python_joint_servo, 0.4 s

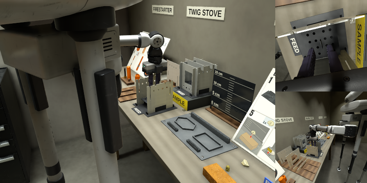R joints -73 99 88 115 86 90 -110, 675 136 118, 4 9 -100, 93 -37 0, 26. Torso joints 648. Base. Camera -136 -484 520, 68 62 -39, 65 -75 -4
arm.servo_j([-1.281, 1.720, 1.528, 2.012, 1.507, 1.576, -1.921])
arm.gripper.move(0.026)
torso.move(0.648)
base.move(0.000, 0.000, 0.000)

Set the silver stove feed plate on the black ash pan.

arm.servo_j([-1.215, 1.856, 1.504, 1.935, 1.585, 1.630, -1.883])
